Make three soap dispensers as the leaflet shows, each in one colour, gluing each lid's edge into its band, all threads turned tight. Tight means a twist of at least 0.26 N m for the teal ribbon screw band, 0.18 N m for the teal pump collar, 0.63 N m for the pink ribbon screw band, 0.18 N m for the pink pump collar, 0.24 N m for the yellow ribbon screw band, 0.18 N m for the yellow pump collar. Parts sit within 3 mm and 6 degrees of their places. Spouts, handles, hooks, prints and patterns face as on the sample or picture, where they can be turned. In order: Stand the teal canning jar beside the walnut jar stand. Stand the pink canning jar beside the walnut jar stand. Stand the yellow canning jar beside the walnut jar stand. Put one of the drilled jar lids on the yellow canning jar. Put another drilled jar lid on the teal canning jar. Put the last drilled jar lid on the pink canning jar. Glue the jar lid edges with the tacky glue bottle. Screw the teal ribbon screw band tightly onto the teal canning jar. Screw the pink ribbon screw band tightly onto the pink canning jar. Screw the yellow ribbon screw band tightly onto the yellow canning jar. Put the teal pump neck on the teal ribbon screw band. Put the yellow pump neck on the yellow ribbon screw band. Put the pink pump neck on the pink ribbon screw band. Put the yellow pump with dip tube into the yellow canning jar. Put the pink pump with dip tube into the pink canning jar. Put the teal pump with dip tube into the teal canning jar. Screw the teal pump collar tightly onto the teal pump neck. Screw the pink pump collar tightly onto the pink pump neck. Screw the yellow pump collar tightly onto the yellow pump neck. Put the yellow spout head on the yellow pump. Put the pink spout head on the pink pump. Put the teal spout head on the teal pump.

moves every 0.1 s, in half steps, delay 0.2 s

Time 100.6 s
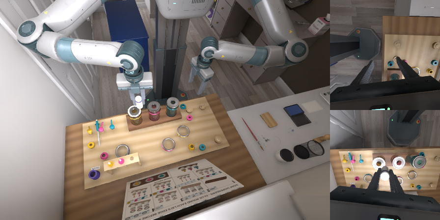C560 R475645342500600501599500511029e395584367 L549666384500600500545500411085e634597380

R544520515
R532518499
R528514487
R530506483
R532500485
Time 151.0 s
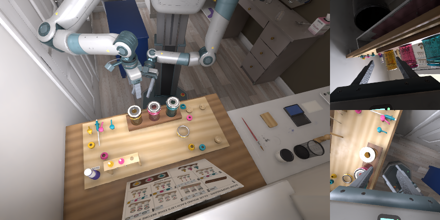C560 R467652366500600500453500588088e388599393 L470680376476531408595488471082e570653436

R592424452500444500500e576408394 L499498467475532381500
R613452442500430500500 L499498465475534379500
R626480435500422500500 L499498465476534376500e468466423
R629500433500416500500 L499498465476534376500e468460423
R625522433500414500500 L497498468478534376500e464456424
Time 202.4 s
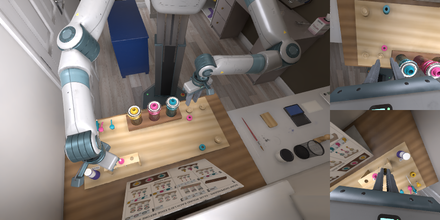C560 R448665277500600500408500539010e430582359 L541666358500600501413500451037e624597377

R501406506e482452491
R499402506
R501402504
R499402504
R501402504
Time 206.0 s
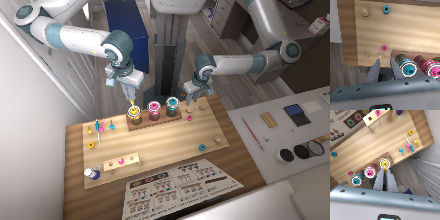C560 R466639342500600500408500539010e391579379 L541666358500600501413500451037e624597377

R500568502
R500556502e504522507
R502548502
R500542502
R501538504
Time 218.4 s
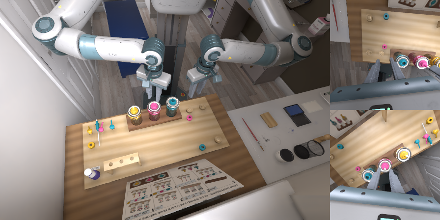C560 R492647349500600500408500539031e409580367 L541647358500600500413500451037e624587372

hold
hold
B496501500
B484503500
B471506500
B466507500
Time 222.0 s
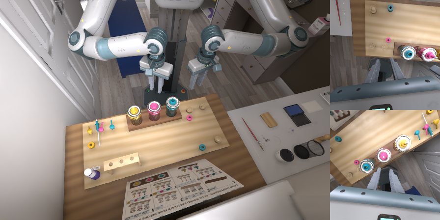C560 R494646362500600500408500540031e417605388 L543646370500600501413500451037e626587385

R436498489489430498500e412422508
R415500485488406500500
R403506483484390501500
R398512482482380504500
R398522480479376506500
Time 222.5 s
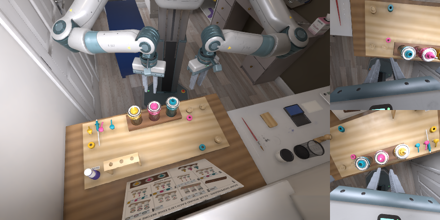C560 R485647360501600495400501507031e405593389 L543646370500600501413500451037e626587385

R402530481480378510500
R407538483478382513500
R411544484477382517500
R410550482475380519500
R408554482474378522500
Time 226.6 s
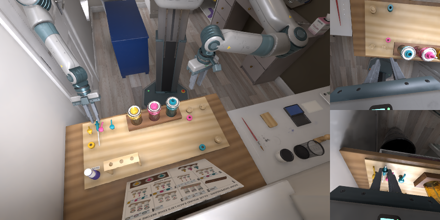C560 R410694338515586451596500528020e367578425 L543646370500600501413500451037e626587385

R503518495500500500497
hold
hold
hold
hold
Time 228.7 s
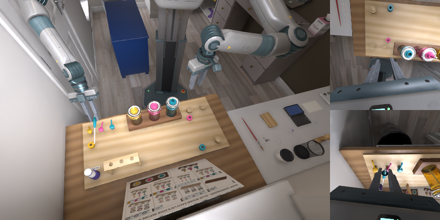C560 R413681337519585450598487514023e365574427 L543646370500600501413500451037e627587385

R530354506515544456500
R530352508515544456500
R530352508515542456500
R530352508517542456500
R530354508519542455500
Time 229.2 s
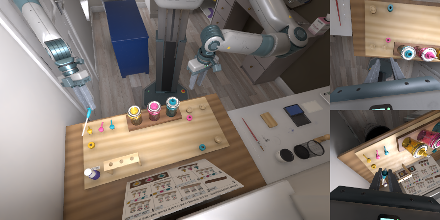C560 R418653338529582451589458482023e359562436 L543646370500600501413501451037e627587385

R538358508521544455500
R553364511523546452500
R577378517526548450500
R603402522528548447500
R624432526528546449500e509492465
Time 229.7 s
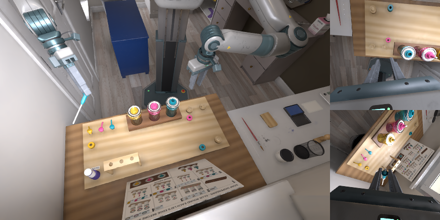C560 R425625339539578451562439451023e356555443 L543646370500600501413501451037e627587385

R639460529529544451500
R645478529529542453500
R648490533530540455500
R648494533530538455500
R648494535530538457500
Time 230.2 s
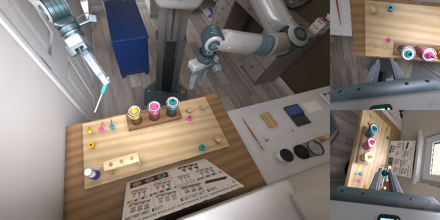C560 R450613344549573452520437425023e357554438 L543646370500600501413501451037e626587385

R650496534532536457500
R650494532532536457500
R650496532534534456500
R648494533534534456500e566560407
R646502533534534458500
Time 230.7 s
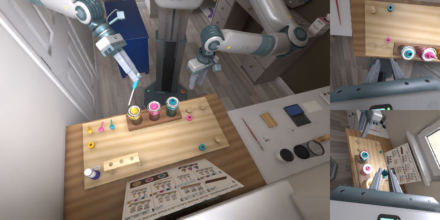C560 R479613350558567453483454413023e364561423 L543646370500600501413501451037e626587385

R644512534536534458500
R635528529536532458500
R620544526535530460500
R592550522526524470500
R558548515518516480500
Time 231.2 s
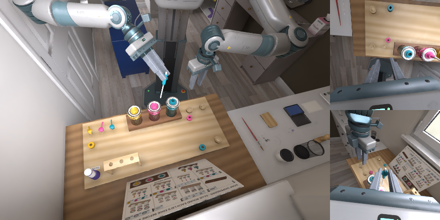C560 R507616355566560455453485413023e379576405 L543646370500600501413500451037e626587385

R529536510
R511522506
hold
hold
hold
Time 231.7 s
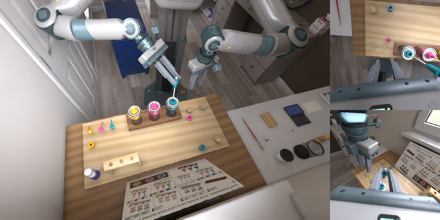C560 R517623357569557455445500417023e388592403 L543646370500600501413500451037e626587385

hold
R504508499502500502500
R505518497
R507532496502500502500
R506544499
R502562502
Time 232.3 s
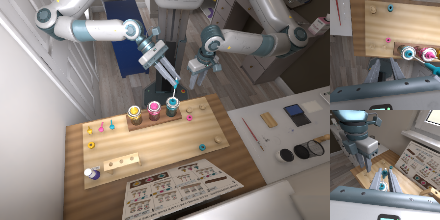C560 R517625357568558456445501417023e388592403 L543646370500600501413500451037e626587385

R501580504
R501592504e507542525
R501598504
R500588502
R500574502
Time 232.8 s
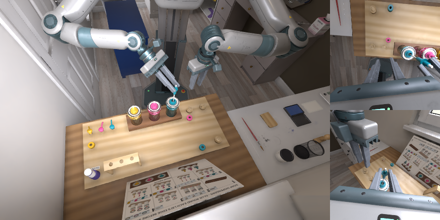C560 R518638356568558456445501416023e389599406 L543646370500600501413500451037e626587385

R500560502
R501552504
R501546504
R501540504
R500532502
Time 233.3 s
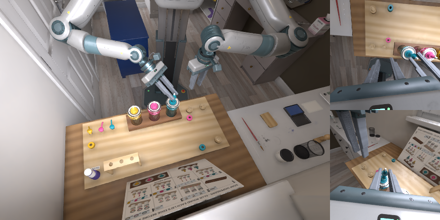C560 R518653356568558456445501416023e391606410 L543646370500600501413500451037e626587385

R500524502
hold
hold
hold
hold
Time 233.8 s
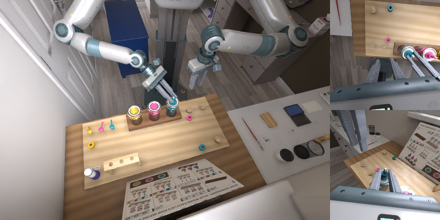C560 R518659356568558456445501416023e392609413 L543646370500600501413500451037e626587385

R500504502502500502515 L504506491500496500510
R499502504 L506514480500490500500
R493490507 L511528457500480500500
R486476513 L517542435500470500500
R480472521502502498500 L523556414498462500500
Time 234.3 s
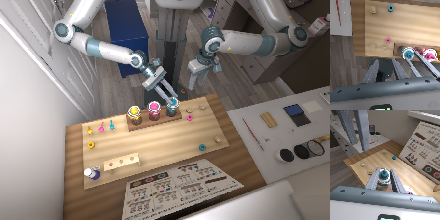C560 R518660357568559456445501417038e392609413 L544647369500600501414501450047e626587385

R475476530505504497500 L526566401498454500500
R477494539509508494500 L529570392498452500500
R482512542512512491500 L528568396498452500500
R488518533 L523550424498466498500
L514528458498480498500
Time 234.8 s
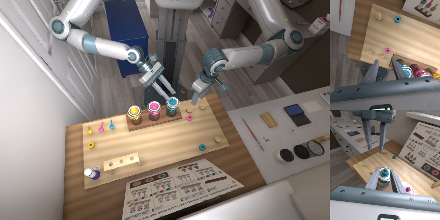C560 R514656360568559456443504418038e388607416 L548658353500600501429501429047e626591386

hold
hold
hold
hold
R494524528509512494540 L509522465498484500500
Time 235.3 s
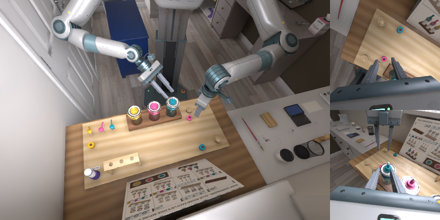C560 R512659364568559456440509420038e386610420 L550665343501600501441501419047e623593386

R487550548514522491540 L518544431498468500500
R489570547509534494539 L525564403498456500500
R494570522496540501500e547598588 L529570392500452500500
R503566495483544508500e573610587 L528572390498450500500
R507560476476544511500e589610584 L530574388498450500500
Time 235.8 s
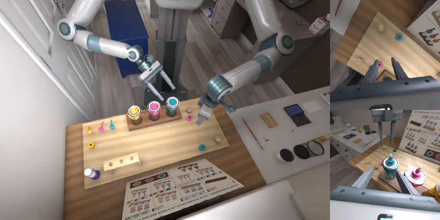C560 R511666370564559451432515428082e387616428 L553672332500600500455501411047e620595385

R515556464476538511500 L529570394498452500500
R519554455480530510500 L527562405498456498500
R526550450485518507500 L522546426496466499500
R530544447 L514532450496476499500
R527536454 L508518472
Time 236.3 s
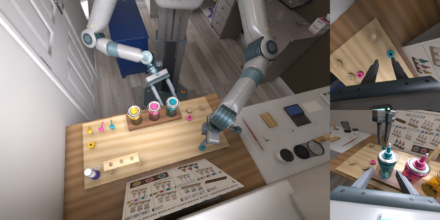C560 R513678364546554429415502447082e402636444 L558686311500600501486501401047e604598381

R525526462
R516516476
hold
hold
hold
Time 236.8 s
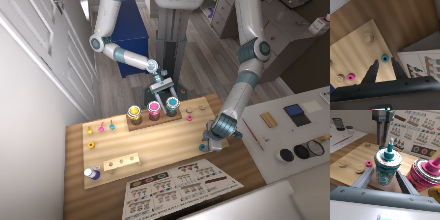C560 R518685355543553427414500449082e412641442 L559689306500600500493500400047e596599380

hold
R502498502 L501508504
L503522504
R503498504 L501538504
L500546502
L498544502
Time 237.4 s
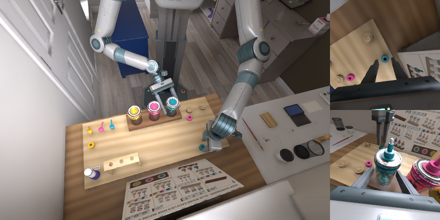C560 R518685355543553427414500449082e413642441 L559691306500600500494500400047e596599380

L500534502
L501522504
hold
L503502504
hold
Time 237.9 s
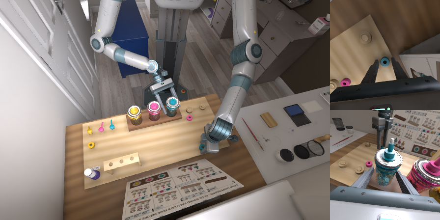C560 R518685355543553427414500449082e413642442 L559699306500600500494500400047e590602380

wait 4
L499496504
hold
hold
L501496504
hold
hold
R500498502500500500460 L500496502500500500460
R500498502500500500460 L500496502500500500460
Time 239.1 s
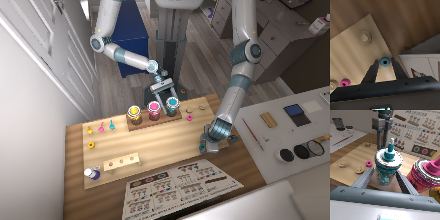C560 R518685355543553427414500449082e413642441 L559699306500600500494500400047e589602381

R500498502500500500460 L500498502500500500460
R500500502500500500490 L501498504500500500490
R500500502500500500490 L501498504500500500490
R500500502500500500490 L501496504500500500490
hold
L499486504500498500500
L497472507500492500500
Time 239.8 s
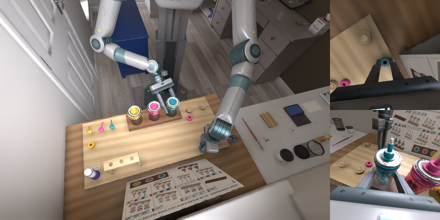C560 R518685355543553427414500449064e413642441 L559699306500600500494500400033e589602380

L488456519500472500500
L477444535500450500500
L461432551500426500500
L455424560500408500500
L448418566500394502500
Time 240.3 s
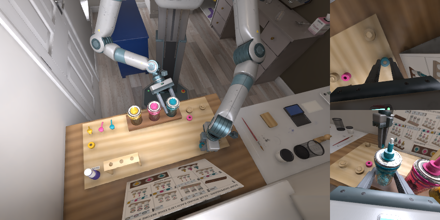C560 R518685355543553427414500449064e413642442 L558694307501600500506500400033e594602381

L445414571500386502500
L442412573502382502500
L440410576502378500500
L440408576502376500500e491518508
L439410578502376500500
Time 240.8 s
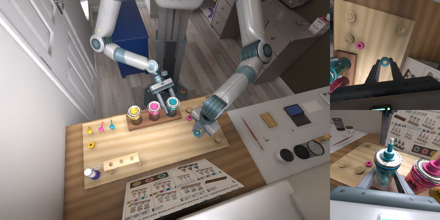C560 R518685355543553427414500449064e413642441 L547678320500600499569499427033e604605385

L439408578502376502500
L438408576502376502500
L440416576502380502500
L442426573502386500500e443528510
L442442573502390500500e453514501
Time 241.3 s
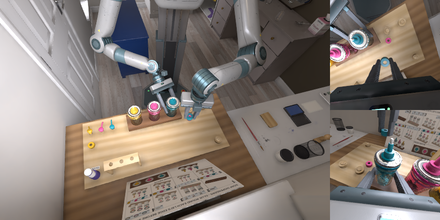C560 R518685355543553427414500449064e413642441 L535660335500600500600500504033e601610387

L438458576500392498500e466498493
L437474578500396500500e474492491
L442488573500408500500e478494492
L453498561502426502500e481498496
L470512541502450502500e489500498
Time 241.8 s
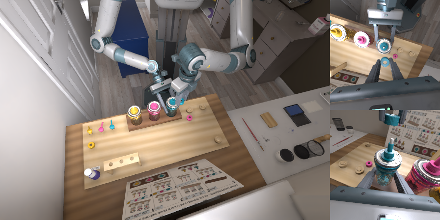C560 R518685355543553427414500449064e413642441 L523649349501600499569500572033e592613388

L484518524
L494516511500488500500e504498501
hold
hold
hold
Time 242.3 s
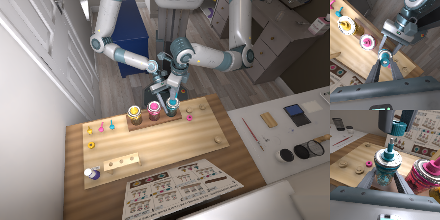C560 R518685355543553427414500449064e413642441 L516651357500600500541500591033e590613387

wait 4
L502500502
hold
hold
hold
L502502502e505496497
L502506502e511490494
L502508502e514486491
L502510502e514484491
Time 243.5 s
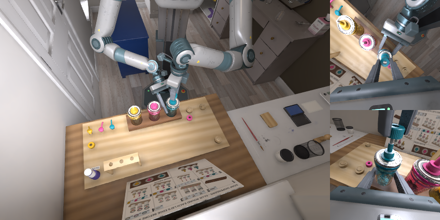C560 R518685355543553427414500449064e413642441 L516652357500600500540500592033e591612387

L502516502e515486493
L502520502e515488493
L502530502e517486492
L503536504500500502500e518482490
L501534504e516480490
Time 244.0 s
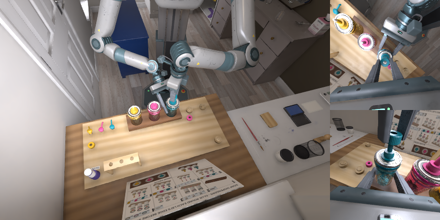C560 R518685355543553427414500449064e413642441 L517655357500600500540500592033e593609386

L500530502e513484493
L500522502e507492496
L502520502
hold
hold
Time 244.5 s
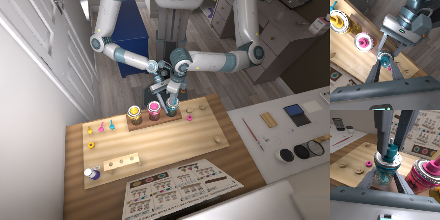C560 R518685355543553427414500449064e413642441 L517661357500600500540500592033e596606384

L502504502
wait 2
L502504502500522500500
L502504502500548500500
L502504502500584500500
L502504502500614500500e508460478
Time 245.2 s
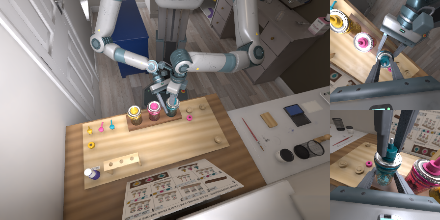C560 R518685355543553427414500449064e413642441 L517662357499600500542500591033e597607384

L500504502500634500500
L500504502500644500500
L500504502500646500500
L500504502498646500500e505452476
L500504502498648500500
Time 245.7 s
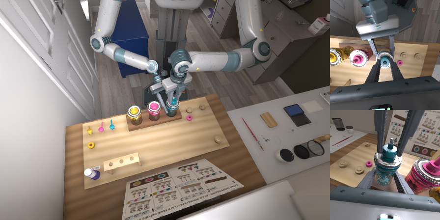C560 R518685355543553427414500449064e413642441 L517662357500600501592500539033e598599380

L500504502500648500500
L500504502500648500500
L500504502500648500500
L500504502500648500500
L502504502500648500500e499460486
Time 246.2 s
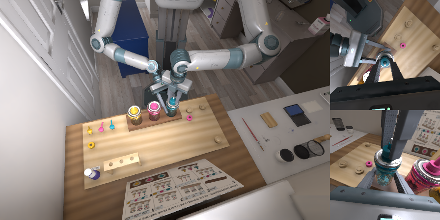C560 R518685355543553427414500449064e413642441 L517662357500600500583500444033e599590376

L502504502500648500500
L502504502500648500500
L500504502500646500500
L500504502500646500500e496466489
L503504504500648500500
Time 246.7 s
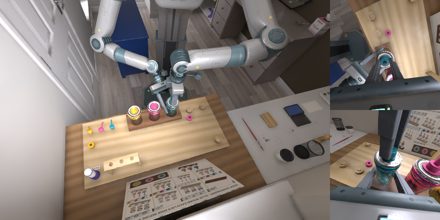C560 R518685355543553427414500449064e413642441 L517662357500600500496500400033e599582373

L503504504500648500500
L503504504500648500500
L502504502500648500500
L502504502500648500500e492470491
L502504502500648500500
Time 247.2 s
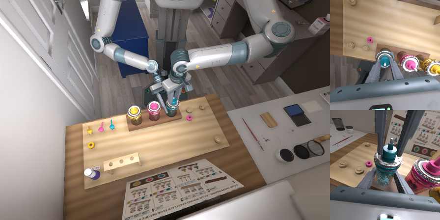C560 R518685355543553427414500449064e413642441 L517663357500600500414500450033e598576371

L502504502500648500500
L502504502500644500500
L502504502500626500500
L502504502500600500500
L502504502500564500500
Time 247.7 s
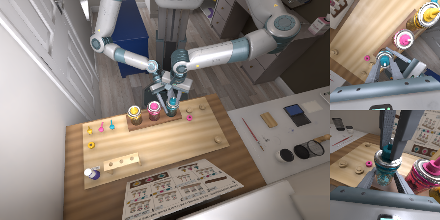C560 R518685355543553427414500449064e413642441 L517663357500600500411500546033e597570370

hold
hold
hold
hold
hold
